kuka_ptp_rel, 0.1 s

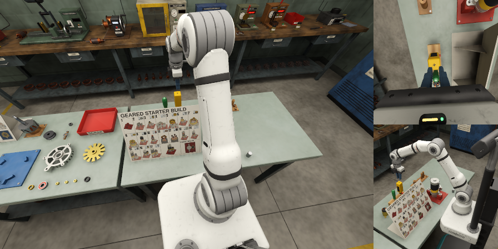R joints -1 31 88 -1 61 98, 639 13 283, 0 -1 -100, -99 11 0, 16. Torso joints 559. Base. Head -15 53. Camera -4 131 782, 58 -16 -80, -26 -97 0

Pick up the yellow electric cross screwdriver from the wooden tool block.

PTP_REL {A1 -0.07, A2 0.36, A3 -0.12, A4 0.00, A5 -0.23, A6 0.07}
